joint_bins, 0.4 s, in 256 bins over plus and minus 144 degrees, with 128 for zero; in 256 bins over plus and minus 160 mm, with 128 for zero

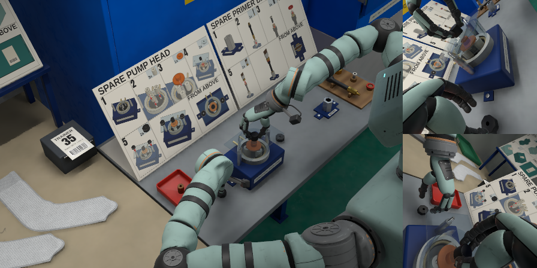R joints 104 53 -83 114 90 -64 70, 478 -7 135, 0 0 -100, 75 66 1, 14, tips 12 25 104, 20 51 105, 5 52 105. L joints 68 68 -60 121 88 -62 37, 468 132 54, 0 0 -100, -64 77 0, 34, tips 13 -16 104, 20 -62 105, 6 -63 105. Torso joints 226. Base. Camera -151 780 1160, 51 -48 -71, -70 -71 -3

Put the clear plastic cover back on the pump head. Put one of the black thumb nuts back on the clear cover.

127 128 128 128 127 128 128 52 127 114 132 129 136 130 128 135 131 128 128 128 128 128 128 128 107 128 128 128 128 128 128 128 128 128 128 128 128 128
